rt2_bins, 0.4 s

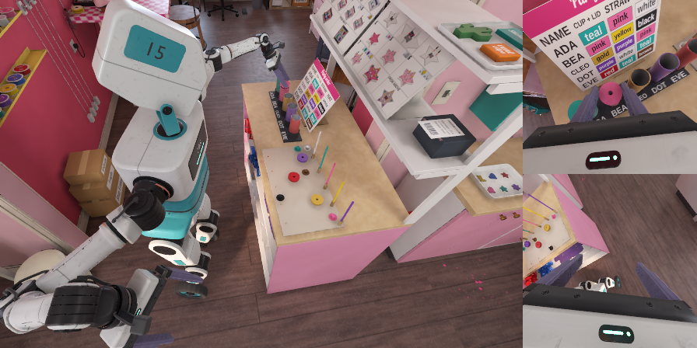R 211 -466 1191, 42 19 -89, -33 -88 -34, 128. L 437 744 1025, 57 -7 -82, -13 -99 0, 55. Base. Camera 378 -573 1878, -2 61 -80, 100 9 4

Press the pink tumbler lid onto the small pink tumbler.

0 128 128 128 128 128 128 0 128 128 118 128 128 128 165 128 128 128
